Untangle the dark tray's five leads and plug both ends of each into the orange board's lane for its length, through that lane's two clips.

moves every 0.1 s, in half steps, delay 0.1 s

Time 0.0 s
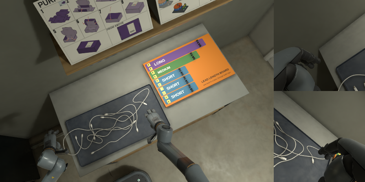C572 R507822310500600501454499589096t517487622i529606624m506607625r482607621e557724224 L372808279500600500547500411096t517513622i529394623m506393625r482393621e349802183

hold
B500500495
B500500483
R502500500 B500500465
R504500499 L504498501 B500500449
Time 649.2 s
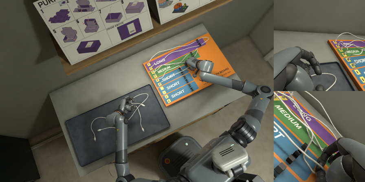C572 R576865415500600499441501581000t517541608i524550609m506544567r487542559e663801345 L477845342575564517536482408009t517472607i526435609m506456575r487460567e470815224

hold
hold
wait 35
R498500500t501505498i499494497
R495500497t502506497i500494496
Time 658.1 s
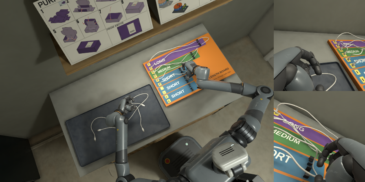C572 R568856404489599495472501596007t518530608i525562609m506544575r487540567e664802345 L478845343575564517536482408009t517472607i526435609m506456575r487460567e470815224

R500520500
R500512498
hold
hold
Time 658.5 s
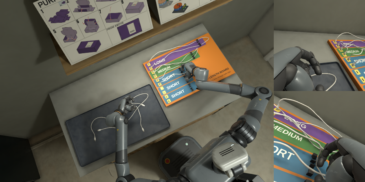C572 R567860404489599495472501596007t518530608i525562609m506544575r487540567e663805344 L478845343575564517536482408009t517472607i526435609m506456575r487460567e470815223

hold
Rt500505500i500495500
hold
Ri500495500
Rt500503500i500495500
Rt500502500i500495500
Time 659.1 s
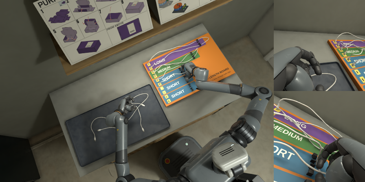C572 R567860404488599495472501596000t518534608i525558609m506544575r487540567e663805344 L478845343575564517536482408009t517472607i526435609m506456575r487460567e470815224

Rt500503500i500495500
Rt500504499i500495499
Rt500505499i500495499
Ri500494498
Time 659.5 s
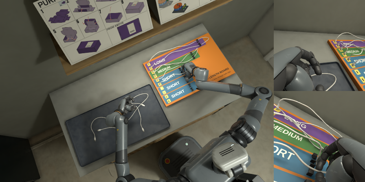C572 R567860404489599495472501596000t518537608i524552610m506544575r487540567e663805344 L478845343575564517536482408009t517472607i526435609m506456575r487460567e470815224

Rt500501499i500498499
Rt500504497i500496497m500500499r500500499
Rt501507496i500494496m500500497r500500497
Rt501509496i500492495
Rm500500497r500500497
Rm500500497r500500497
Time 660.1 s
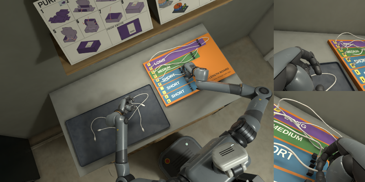C572 R567860404489599495472501596000t518538607i524550609m506544572r487540564e663805344 L478845343575564517536482408009t517472607i526435609m506456575r487460567e470815224

Rm500500497r500500497
Rm500500497r500500497
Rm500500497r500500497
Rm500500497
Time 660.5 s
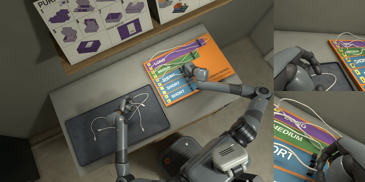C572 R567860404489599495472501596000t518539607i524550608m506544569r487541560e663805344 L478845343575564517536482408009t517472607i526435609m506456575r487460567e470815224

R499496504m500500497r500501497
R497494512m500500497
R497494514m500500497
Rm500501498r500501499
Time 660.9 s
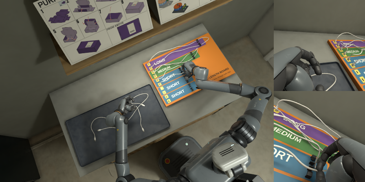C572 R567859405488599495472501596000t518539607i524550608m506544565r487541557e662805344 L478845343575564517536482408009t517472607i526435609m506456575r487460567e470815224

hold
R500498500r500501499
hold
Rt500505497i499496497m500500501r500500501
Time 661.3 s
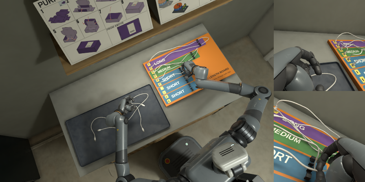C572 R567859406488599495472501596000t518539607i524550608m506545564r486542556e662805345 L478845342575564517536482408009t517472607i526435609m506456575r487460567e470815223

Rt500500499i500502499m500499505r500499505
Rt499494500i501510500m500498508r500498508
Rt499491501i501512501m500500506r500500507
Rt500491501i501511501m500501506r500500506
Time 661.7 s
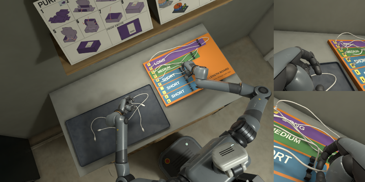C572 R567859406488599495472501596000t517536607i525556608m506543570r487541562e662805345 L478845343575564517536482408009t517472607i526435609m506456575r487460567e470815223

Rt500495500i500505500m500500505r500499504
hold
hold
Rt500501500
hold
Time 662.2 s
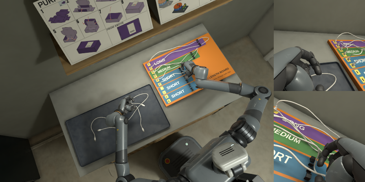C572 R567859406488599495472501596007t517530607i525563608m506543575r487540567e662805345 L478845343575564517536482408009t517472607i526435609m506456575r487460567e470815224

hold
R505482495t500501500i500499500m500500499r500500499
R510466492t501503499i500497499m500500498r500500498
R512462493t500501500i500499500m500501500r500500499
R510466492t500503499i500497499m500500499r500500499
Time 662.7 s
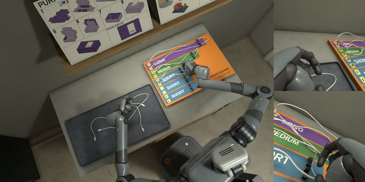C572 R568854405488599496472501596004t518532607i525561608m506543574r487540566e663802345 L478845343575564517536482408009t517472607i526435609m506456575r487460567e470815224

R505480495t500499501i500501501m500500501r500500501
R502494499
hold
hold
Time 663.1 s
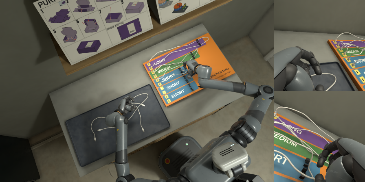C572 R569851404488599495472501596005t518531608i525562609m506543575r487540566e665799344 L478845343575564517536482408009t517472607i526435609m506456575r487460567e470815224

R496516499t500499500i500501500
R490530498
R490536498
R492532500
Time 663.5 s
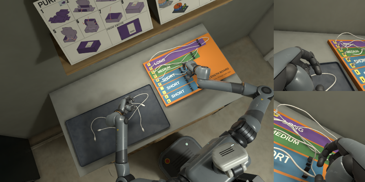C572 R568855404489599495472501596006t518531608i525563609m506543575r487540567e664802344 L478845342575564517536482408009t517472607i526435609m506456575r487460567e470815224

R496526499e494508501
R498520500
R500512500
hold
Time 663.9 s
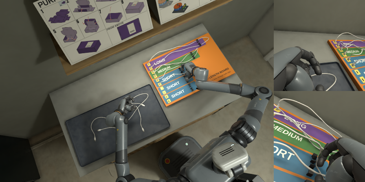C572 R567860404489599495471501596006t518531608i525563609m506543575r487540567e663804344 L478845342575564517536482408009t517472607i526435609m506456575r487460567e470815224

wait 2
Rt500505500i500495500
hold
Ri500495500
Rt500503500i500495500
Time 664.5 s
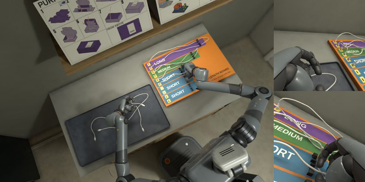C572 R567861404488599495472501596001t518534608i525559609m506543575r487540567e663805344 L478845343575564517536482408009t517472607i526435609m506456575r487460567e470815224

Ri500495500
Rt500503500i500495500
Rt500504500i500495500
Ri500495499
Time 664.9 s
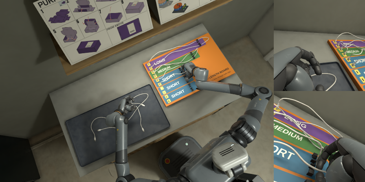C572 R567861404489599495472501596000t518536608i525554609m506543575r487540567e663805344 L478845343575564517536482408009t517472607i526435609m506456575r487460567e470815224

Rt500505499i500495498
Rt500502498i500497498
Rt500505497i500495497m500500498r500500499
Rt500507496i499493495m500500497r500500497
Rt500508496i499492495
Rm500500497r500500497
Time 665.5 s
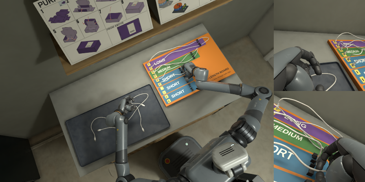C572 R567861404489599495472501596000t518538608i524552609m506544573r487540566e663805344 L478845343575564517536482408009t517472607i526435609m506456575r487460567e470815224

Rm500500497r500500497
Rt501507497m500500497r500500497
Rm500500497r500500497
R499498504m500500497r500500497
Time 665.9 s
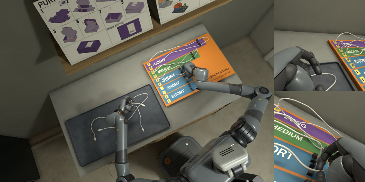C572 R567861404489599495472501596000t518538607i524551608m506544570r487540562e663805344 L478845343575564517536482408009t517472607i526435609m506456575r487460567e470815224

R498494510m500500497
R497494512m500500497r500501498
Rm500500497r500501498
R500498502m500501498
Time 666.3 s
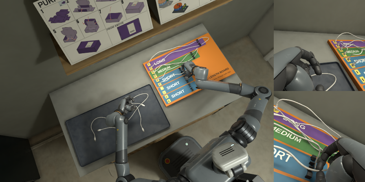C572 R567860406488599495472501596000t518538607i524551608m506544566r487540559e662805345 L478845343575564517536482408009t517472607i526435609m506456575r487460567e470815224

Rm500501498r500501499
hold
R501504504501502496500r500502499
R505510514505502489500
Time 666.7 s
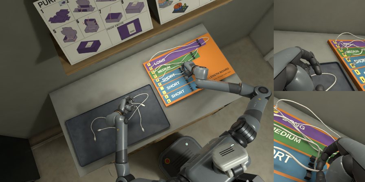C572 R567860406488599495472501596000t518538607i524551608m506545563r487542557e662805345 L478845343575564517536482408009t517472607i526435609m506456575r487460567e470815224

R506514520506502485500
R506514520504504484500
R505508514503502488500
hold
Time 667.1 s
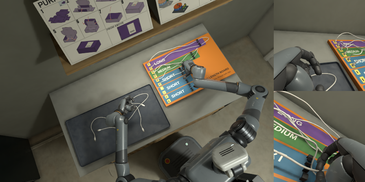C572 R568862410498600498474501597000t518538607i524551608m506545563r486543556e658806347 L477845343575564517536482408009t517472607i526435609m506456575r487460567e470815223

R504502501
hold
hold
hold
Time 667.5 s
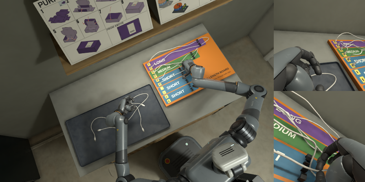C572 R569863410501600499474501596000t518538607i524551608m506545563r486543556e657806347 L477845342575564517536482408009t517472607i526435609m506456575r487460567e470815223

R500500500
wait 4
R500502502502500492500
R500502502507500481500
R498504501508500473500
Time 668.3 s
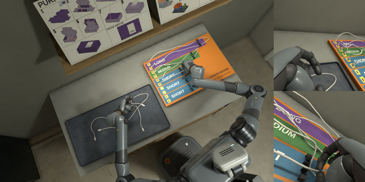C572 R569863410503600499474501597000t518538607i524551608m506545563r486543556e656807348 L478845342575564517536482408009t517472607i526435609m506456575r487460567e470815224

R496508499508500467500
R496512499510500465500
R496514499510500467500
R499514498506500475500
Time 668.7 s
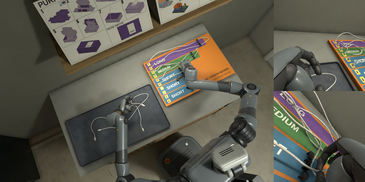C572 R569864411526596506474501597000t518538607i524551608m506545563r486543556e648809351 L477845343575564517536482408009t517472607i526435609m506456575r487460567e470815224

R498512500504500482500
R498508501502500490500
R499504504
R500502500
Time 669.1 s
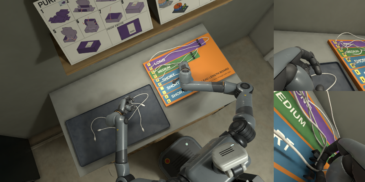C572 R569867411540591509475502597000t518538607i524551608m506545563r486543556e642811353 L477845342575564517536482408009t517472607i526435609m506456575r487460567e470815224

R503504497
R503504497
hold
hold
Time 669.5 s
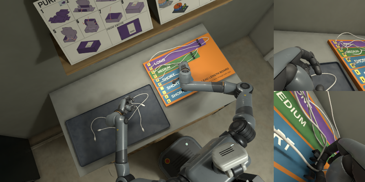C572 R569867410540591509475501597000t518538607i524551608m506545563r486543556e642811353 L477845342575564517536482408009t517472607i526435609m506456575r487460567e470815224

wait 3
R500502498501500494500
R501502496503500486500
R500502498505500481500
R500500498507498479500
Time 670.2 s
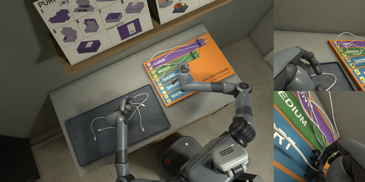C572 R569867410544589510475501597000t518538607i524551608m506545563r486543556e640812353 L478845342575564517536482408009t517472607i526435609m506456575r487460567e470815224

R500500498504498482500
R500500500503500486500
hold
hold
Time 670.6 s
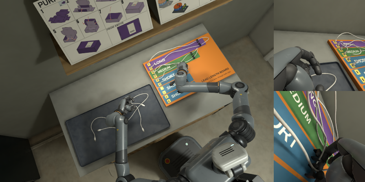C572 R569866410555582513474501597000t518538607i524551608m506545563r486543556e635812354 L478845342575564517536482408009t517472607i526435609m506456575r487460567e470815224

R502498500498500510500
R504494501495500519500e529488499
R504490501491500529500
R504486501490500535500
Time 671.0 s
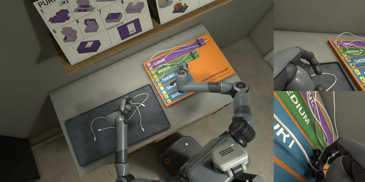C572 R569866410550586512475501597000t518538607i524551608m506545563r486543556e638811354 L477845343575564517536482408009t517472607i526435609m506456575r487460567e470815224

R506490501490500535500
R506492501490500533500
R503496503494500527500
R503498503495500519500
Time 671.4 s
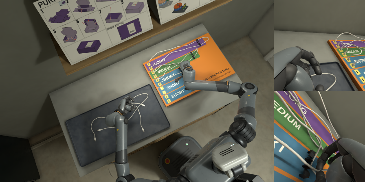C572 R569864410529595506474502597000t518538607i524551608m506545563r486543556e648809351 L478844342575564517536482408009t517472607i526435609m506456575r487460567e470815224

R502500500497500512500
hold
hold
hold
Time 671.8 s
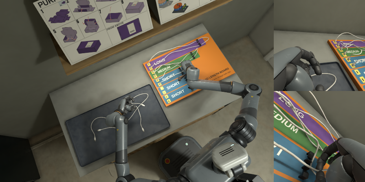C572 R569864410517599503474501597000t518538607i524551608m506545563r486543556e652808350 L477845342575564517536482408009t517472607i526435609m506456575r487460567e470815223

hold
hold
R502500500
hold
hold
R502500500
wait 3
R500502500502500492500
R500504502504500482500
R498508501506500477500
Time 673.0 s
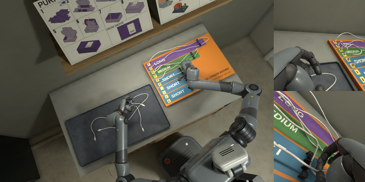C572 R569864410519598504474501597000t518538607i524551608m506545563r486543556e651808350 L478845342575564517536482408009t517472607i526435609m506456575r487460567e470815224

R496514499506500475500
R499514498507500477500
R498510500506500483500
R498506501
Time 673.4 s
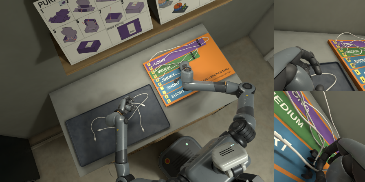C572 R569866410536593508474501597000t518538607i524551608m506545563r486543556e644811352 L477845343575564517536482408009t517472607i526435609m506456575r487460567e470815223

R499504504
R502502500
R503504495
hold
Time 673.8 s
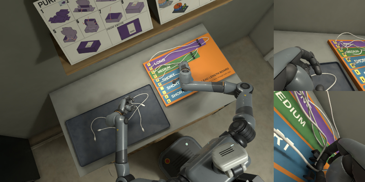C572 R569867411539591509474501597000t518538607i524551608m506545563r486543556e642811353 L477845342575564517536482408009t517472607i526435609m506456575r487460567e470815223

hold
hold
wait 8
R502502499500500492500
R500502498503500486500
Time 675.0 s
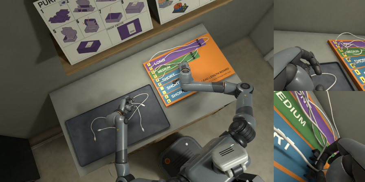C572 R569867410540591510475501597000t518539607i524551608m506545563r486543556e642811353 L477845343575564517536482408009t517472607i526435609m506456575r487460567e470815223

R500502498505500481500
R500500498505500479500
R500500498504500482500
R500500498503498488500
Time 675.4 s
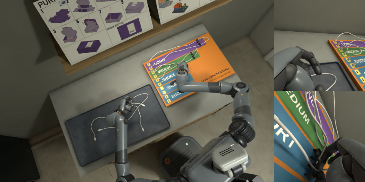C572 R569866410551585512475501597000t518539607i524551608m506545563r486543556e637812354 L477845342575564517536482408009t517472607i526435609m506456575r487460567e470815223

R502502499502498492500
Re497494503
hold
hold
